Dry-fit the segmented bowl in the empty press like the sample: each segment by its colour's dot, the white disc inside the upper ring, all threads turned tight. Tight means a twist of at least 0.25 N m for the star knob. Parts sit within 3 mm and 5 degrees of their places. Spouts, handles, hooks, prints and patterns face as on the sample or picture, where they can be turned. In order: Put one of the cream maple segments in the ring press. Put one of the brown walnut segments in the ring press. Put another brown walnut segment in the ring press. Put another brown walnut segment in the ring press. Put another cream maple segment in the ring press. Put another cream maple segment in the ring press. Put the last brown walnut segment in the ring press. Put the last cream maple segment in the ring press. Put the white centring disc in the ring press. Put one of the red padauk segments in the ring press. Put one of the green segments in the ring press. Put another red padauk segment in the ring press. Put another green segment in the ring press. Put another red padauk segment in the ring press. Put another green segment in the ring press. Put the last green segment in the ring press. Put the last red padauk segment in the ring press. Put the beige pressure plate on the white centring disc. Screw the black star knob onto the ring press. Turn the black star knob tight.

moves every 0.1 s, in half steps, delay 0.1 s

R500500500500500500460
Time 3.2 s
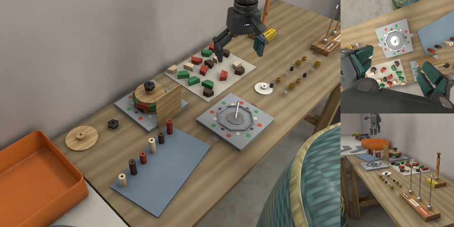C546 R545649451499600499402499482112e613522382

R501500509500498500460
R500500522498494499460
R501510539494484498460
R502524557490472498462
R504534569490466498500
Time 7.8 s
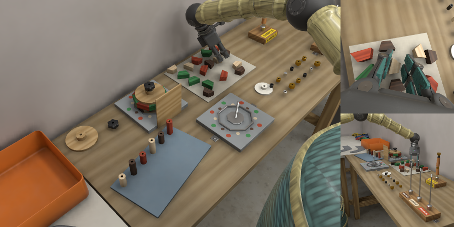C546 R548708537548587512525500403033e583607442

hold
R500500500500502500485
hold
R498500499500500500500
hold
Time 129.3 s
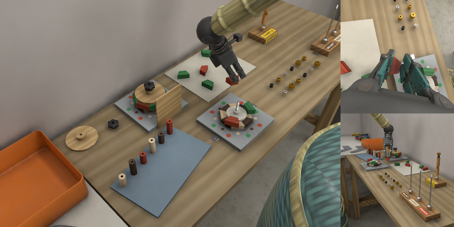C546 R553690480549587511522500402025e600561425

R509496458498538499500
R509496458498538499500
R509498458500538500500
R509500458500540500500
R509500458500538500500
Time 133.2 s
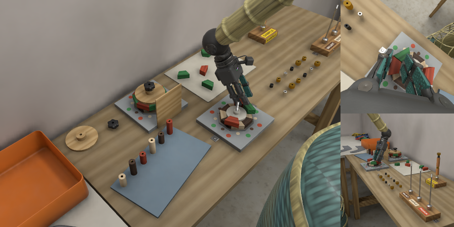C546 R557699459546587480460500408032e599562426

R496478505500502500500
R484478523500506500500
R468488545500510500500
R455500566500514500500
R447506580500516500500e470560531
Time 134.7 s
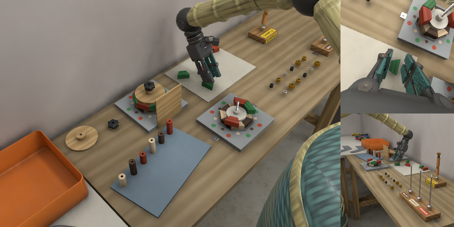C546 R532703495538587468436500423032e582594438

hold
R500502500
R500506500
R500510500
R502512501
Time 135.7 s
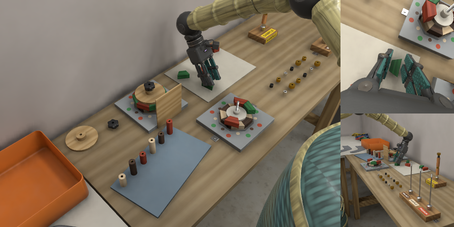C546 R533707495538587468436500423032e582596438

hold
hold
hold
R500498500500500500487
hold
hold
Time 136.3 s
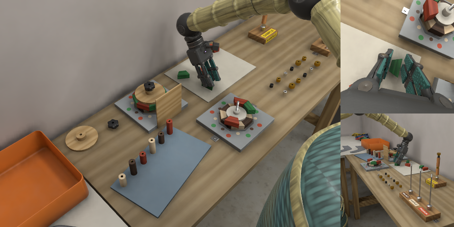C546 R533708495538587468436500423028e581597438

hold
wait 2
R498482499
R500464496500502500500
R502448479500508500500
R505444458500514500500
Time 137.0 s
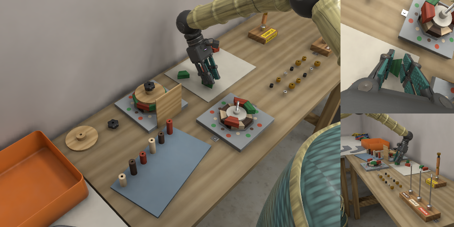C546 R532705495538587468436500423025e582595438

R507450431498522499500e532430481
R508460410498526499500e538426477
R508470399498528499500e537426474
R508476395498528499500e536428472
R509482395498528499500e534434471
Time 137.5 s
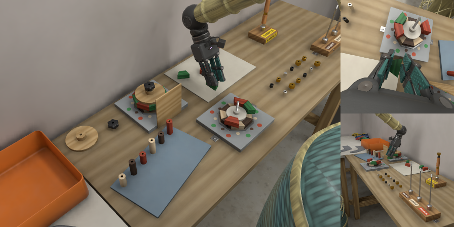C546 R534693475531587462422500437025e590576432

R509486395499530502500
R509490395499530502500
R510494400498526499500
R509504423498520499500
R505510452497512501500
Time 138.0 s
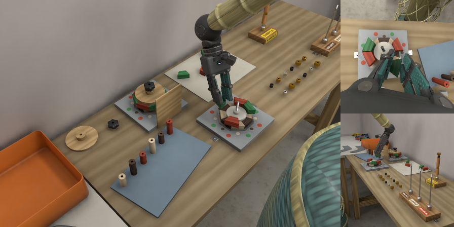C546 R537690448521587455409500459025e597559423

R505514478497506501500
R503514493
hold
hold
hold
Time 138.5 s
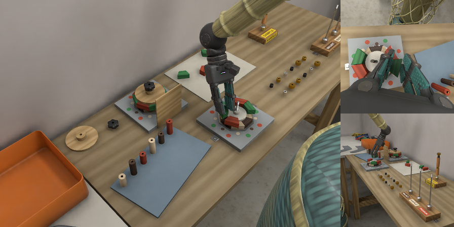C546 R538692441518586453407500464025e598558423

R500500500
R500504500502500501500
R502508501
R502510501
R502510501
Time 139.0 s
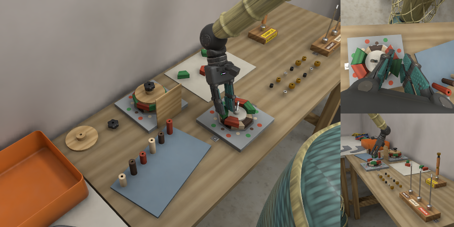C546 R538694441518587454407500464025e598558423

R502508501
R502508501e502506505
R503510499e502508505
R502510501e500506504
R502510501e500506504
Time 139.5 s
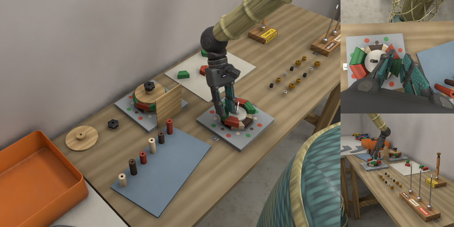C546 R539696442518587454407500464025e598560424

R502508501e500506504
R502510501e498506504
R502508501e498504504
R501510498e498504504
R501508498e498506504
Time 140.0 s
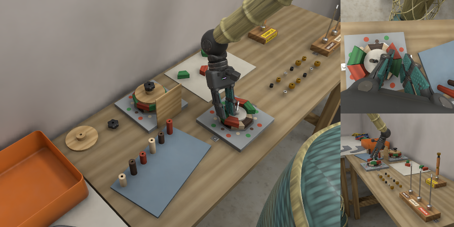C546 R539699442518587454407500464025e598561425

R500506500
hold
hold
R500500500
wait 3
R500500500500500500510
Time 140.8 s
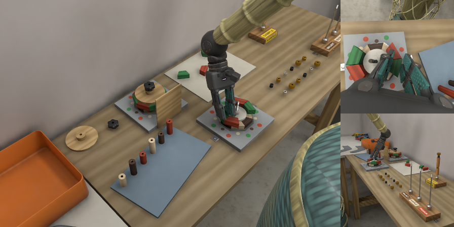C546 R539699442518587454407500464025e598562425

R500500500500500500507
hold
hold
hold
hold
R499488502
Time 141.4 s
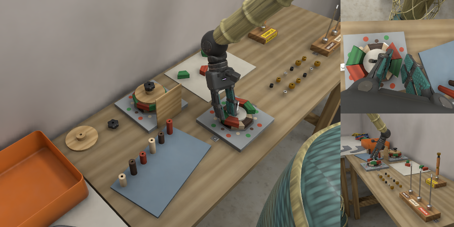C546 R539699442518587453407500464032e598562425

R498478510
R494478539500508500500
R490488570500518500500
R486498596500526500500
R483502608500530500500
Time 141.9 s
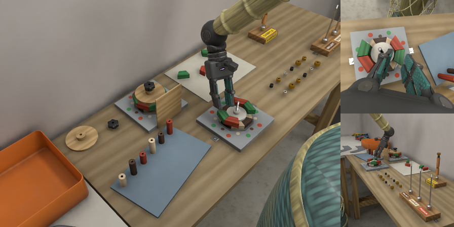C546 R538695452514587452404500472032e599563426

R481502607500532500500e502554536
R483504608500532500500e500558535
R483508608502530501500e492562534
R480510609502530501500e490568533
R480510609502532501500e489572532
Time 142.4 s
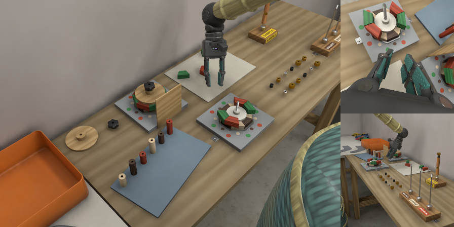C546 R533696482500586450400500501032e598577435

R480512609502532501500e487580531
R480514609502532501500
R482516605500532500500
R483518586500526500500
R487520562502516501500
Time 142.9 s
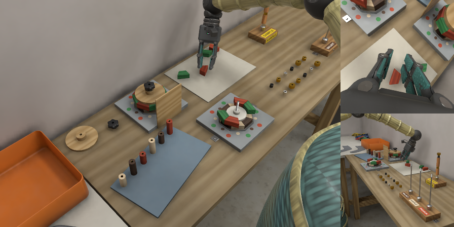C546 R528700511486586451404500529032e594600444

R490518533502508501500
R495514511
R499508502
hold
hold
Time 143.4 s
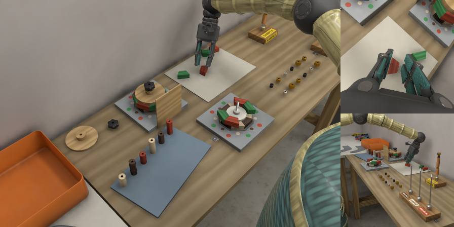C546 R527703517483586453406500534032e590612446

R499500497
hold
hold
R502504501
R502508501
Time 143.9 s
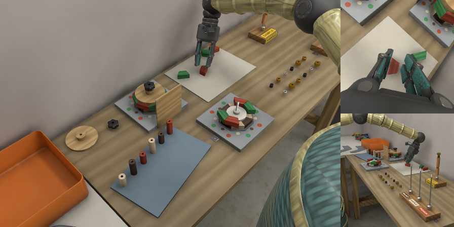C546 R527703517483586453406500534032e591612446

R503510499500502500500
R501510498
R500510500
R500510500
R500510500
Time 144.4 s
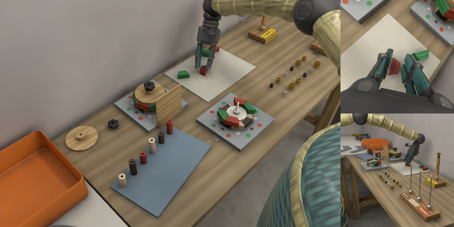C546 R527706517482586453406500535032e591613446

R500508500
R500504500
hold
hold
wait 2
R500500500500500500487
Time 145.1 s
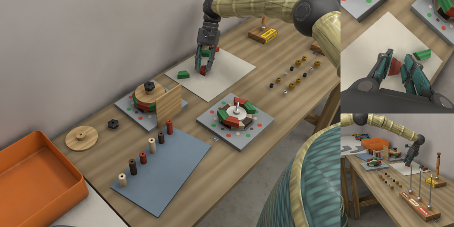C546 R527708517482586453406500535032e591614446

hold
hold
hold
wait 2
R500480500
R502458496
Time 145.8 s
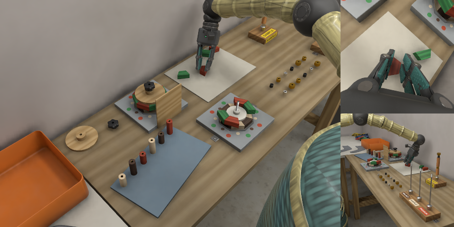C546 R527708517482586453406500535025e591615446

R512446477
R523448451
R536452426500502500500
R543460408e564378471
R546468400498502499500
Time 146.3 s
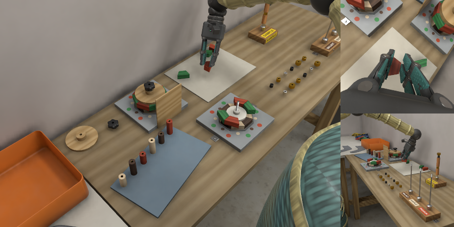C546 R532696508482587454407500535025e598594442

R547474398498502499500
R548478397498502499500
R548480397498502499500
R548484397498502499500
R548486397498502499500e552434459
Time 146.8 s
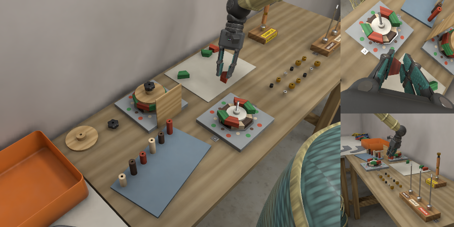C546 R544689481481587454407499538025e614567432

R548488397498502499500e552440459
R547490394498502499500e548444457
R546496396498502499500
R544504401498502499500
R533516421
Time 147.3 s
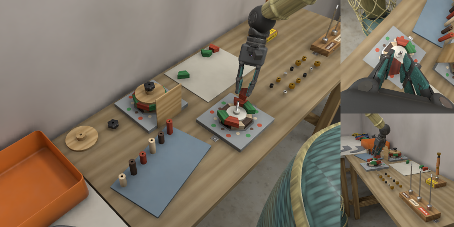C546 R557687453480587455408499540025e627550421

R521526446
R507526473
R501520492
hold
hold
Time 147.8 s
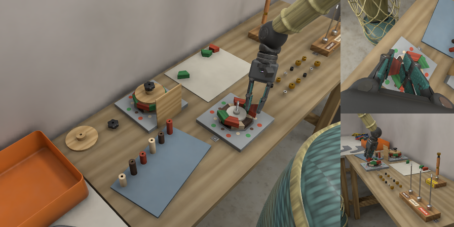C546 R562692440480586454408500540025e630548419

R497500501
hold
hold
hold
R500502500
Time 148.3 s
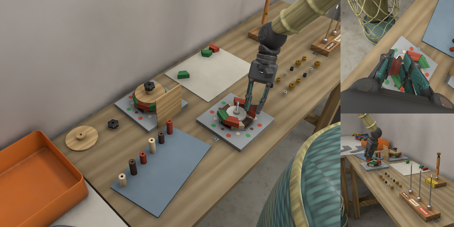C546 R562692440480586454408500540025e630549419

R498506499500502500500
R497510501
R497510501
R497510501
R496510500
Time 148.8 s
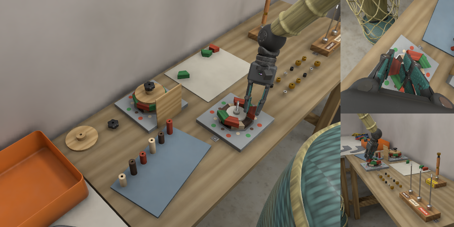C546 R561695441480586454409500541025e629550420

R496510500
R497510501
R497510501
R497510501
R498512499
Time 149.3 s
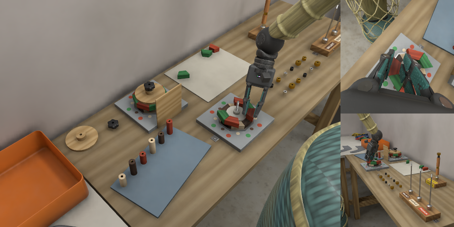C546 R560697441479586454409500541025e628552422

R498512499
R498508499
hold
hold
R500500500
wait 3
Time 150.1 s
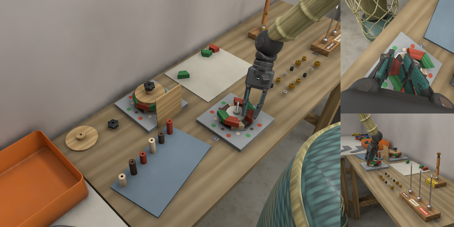C546 R560699441479586454409500541025e627553423

R498500499500500500510
R498500499500500500507
R500500500
hold
hold
hold
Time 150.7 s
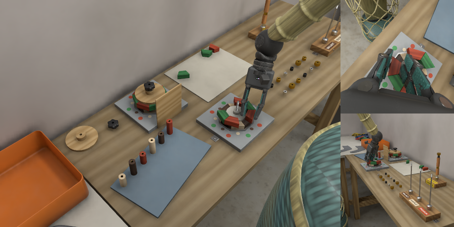C546 R560699441479586454409500541032e627553423

R500480500
R498458506500504500500
R489434521500514500500
R478424541500524500500
R465436568500530500500
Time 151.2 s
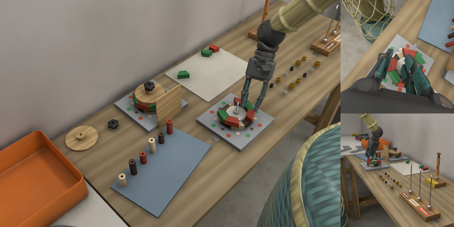C546 R559689444476586456412500547032e629548419

R453460585500532500500
R445484594500532500500
R441498594500532500500
R438506591502532501500e463536532
R434514589502534501500
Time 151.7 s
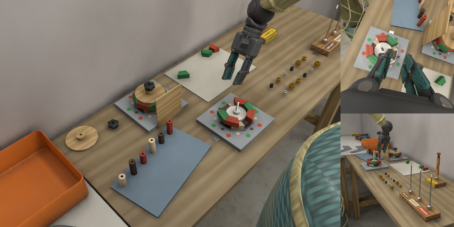C546 R545681467465587464429501571032e622549419

R433520587502534501500
R431524586502532501500
R427526584502532501500
R426530582501534503500
R426534577501534503500
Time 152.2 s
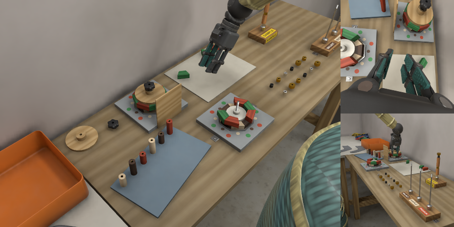C546 R527687491456587476453501588032e608561427

R425538575504534502500
R425542570504532502500
R428546563502530501500
R443548548502524501500
R458544532502518501500
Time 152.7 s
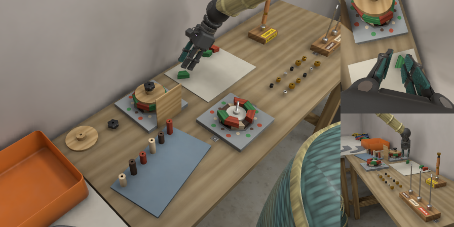C546 R508697509451587489480501598032e591577433

R479532515
R492520503
R500510500
hold
hold
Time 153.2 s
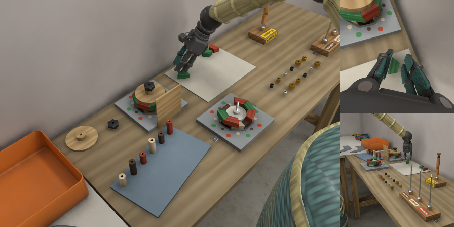C546 R504703512450586492486501599032e586584435

hold
R500502500
R501506498
R501510498
R501510498
R500510500
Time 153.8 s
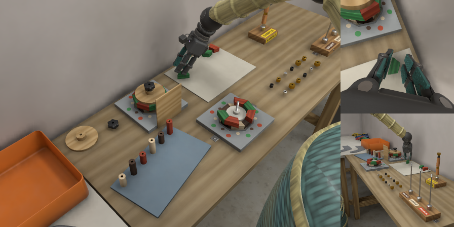C546 R504705512450586493486500599032e586585435

R500510500
R500510500
R501510498
R501508498
hold
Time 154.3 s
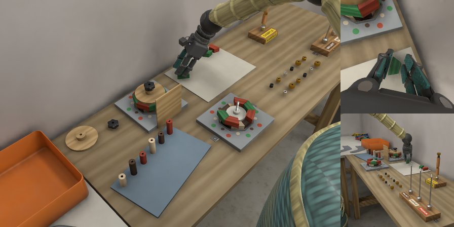C546 R504708512450586492486500599032e586587436

hold
hold
R500498500500502500487
hold
hold
hold
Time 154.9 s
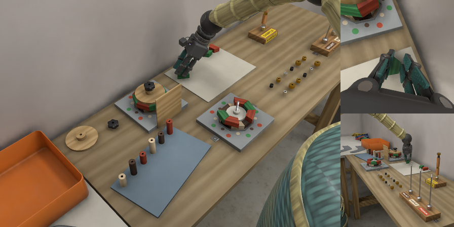C546 R504708512450586493487500599025e586587436

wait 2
R498482499
R499466497
R502458479500498500500
R507462457500496500500
R514464432500496500500
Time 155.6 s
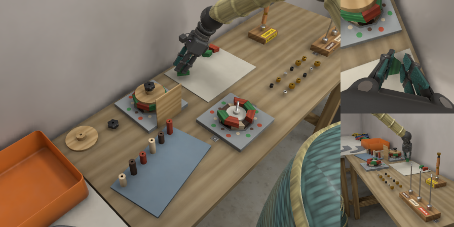C546 R504702510450586493486500599025e586582434

R520466411500494500500
R526468402500492500500
R532470403498492499500
R536472404498492499500e544438467
R542474405499492497500e549440466
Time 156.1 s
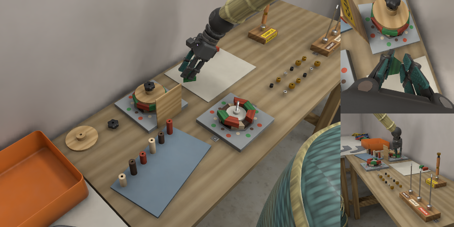C546 R510693488450586491481499598025e595563425

R546474407498492499500e549444466
R552474409498492499500e551446467
R555478410498492499500
R558480414498492499500
R564482416498492499500
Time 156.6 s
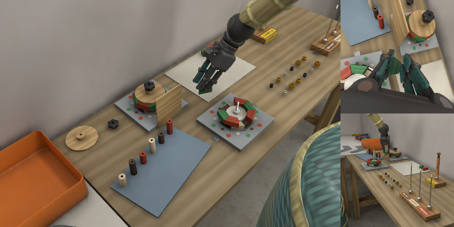C546 R522687463451586488475499597025e609547416

R569484418498490499500
R573490425498492499500
R576496428498492499500
R579508436498492499500
R575522447499492497500
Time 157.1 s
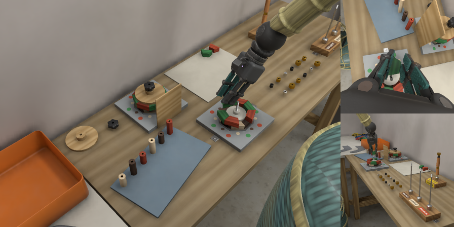C546 R541683442452586485468499595025e627538408

R553536468
R527544488498496499500
R509536499
R503520503
hold
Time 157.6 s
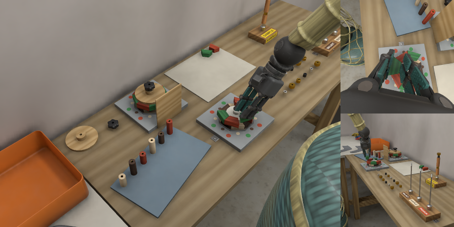C546 R553692434453586482464500593025e636541412

hold
hold
R500502500
hold
R498504499
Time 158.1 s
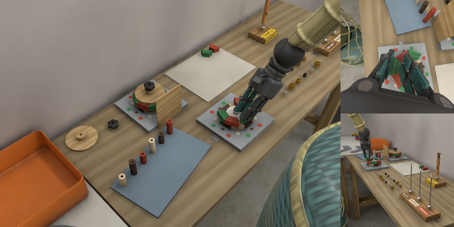C546 R553693434453586482464500593025e636542412

R497508501
R497510501
R499510502
R499510502
R499510502
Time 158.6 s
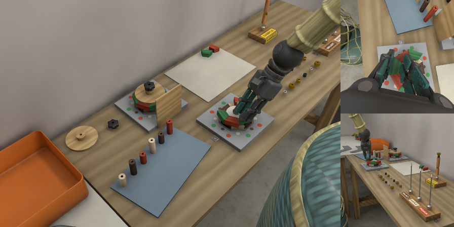C546 R553695435453586482464500593025e635543414

R498510504
R498510504
R499510502
R498510499
R498510499
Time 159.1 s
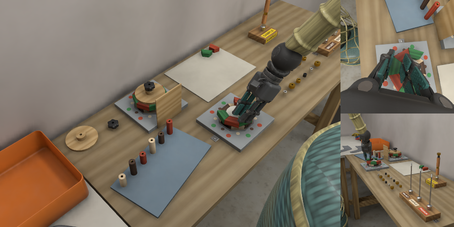C546 R553698435453586482464500593025e635546416

R500510500
R500506500
hold
hold
R500500500
hold
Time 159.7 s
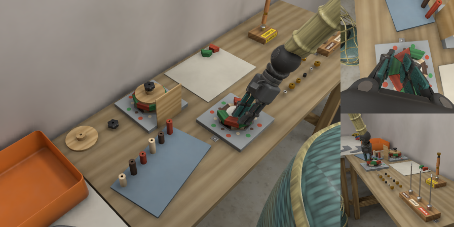C546 R552699435453586482464500593025e635547418

hold
hold
R500500500500500500510
R500500500500500500507
hold
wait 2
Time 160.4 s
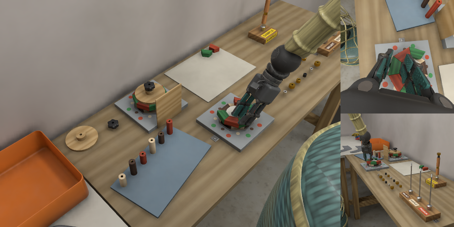C546 R553699436453586482464500593032e635547418

hold
R500480500
R498456504500502500500
R496426516501508498500
R492408534501514498500
R488414560500516500500
